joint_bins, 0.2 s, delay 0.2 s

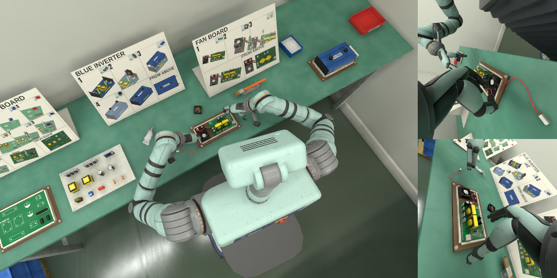R joints 28 45 -27 130 79 -94 37, 393 -133 86, 0 0 -100, 65 76 0, 81, tips 13 -10 103, 18 89 104, 3 90 105. L joints 25 34 -25 127 91 -100 -19, 377 95 74, 33 -3 -94, 16 99 2, 8, tips 14 -24 90, 15 -54 91, 5 -36 62. Torso joints 257. Base. Camera 3 156 1177, 29 -12 -95, -40 -91 -1

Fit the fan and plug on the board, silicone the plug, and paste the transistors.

128 128 128 128 128 128 128 255 128 128 128 128 128 128 128 128 128 115 121 130 140 97 125 147 28 128 128 128 128 128 128 128 128 128 128 128 128 128
